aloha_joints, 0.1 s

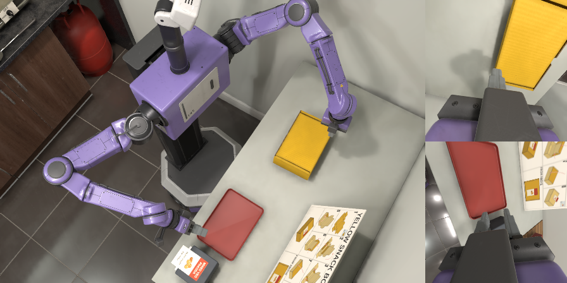R joints 71 111 94 135 -78 -41 -70, 422 -348 128, 57 33 -75, 77 9 63, 34. L joints 136 29 25 92 -28 -66 -30, 557 257 148, 5 -1 -100, -97 -25 -5, 0. Torso joints 775. Base. Camera 715 -443 1531, -32 25 -91, 74 66 -8
[2.370, 0.504, 0.436, 1.606, -0.484, -1.159, -0.530, 0.00, 1.247, 1.944, 1.646, 2.364, -1.365, -0.708, -1.230, 0.36, 0.775, 0.000, 0.000, 0.000]

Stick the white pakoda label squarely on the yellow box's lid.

[2.361, 0.495, 0.445, 1.597, -0.497, -1.173, -0.566, 0.00, 1.426, 2.146, 1.402, 2.244, -0.902, -0.689, -1.938, 0.36, 0.775, 0.000, 0.000, 0.000]
